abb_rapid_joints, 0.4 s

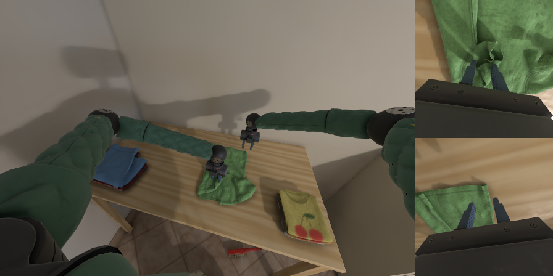R joints 89 22 -116 80 -86 64 -122, 871 -60 877, -1 0 -100, -1 -100 0, 40. L joints 75 38 -107 114 68 -72 70, 619 94 830, 0 0 -100, -19 -98 0, 33. Torso joints 789. Base. Camera 149 22 1555, 73 19 -66, 25 -97 0
T_ROB_R: MoveAbsJ [88.9,22.2,-116.0,79.6,-86.1,63.6,-122.5], vmax, fine, tool0;
T_ROB_R: g_MoveTo 39.7;
T_ROB_L: MoveAbsJ [75.4,38.4,-106.9,113.8,67.5,-71.7,70.2], vmax, fine, tool0;
T_ROB_L: g_MoveTo 33.1;
Set_torso [788.5];
Set_base [0.0,0.0,0.0];

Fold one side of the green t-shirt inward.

T_ROB_L: MoveAbsJ [74.8,38.3,-107.1,113.4,67.0,-71.3,70.1], vmax, fine, tool0;
T_ROB_L: g_MoveTo 29.1;
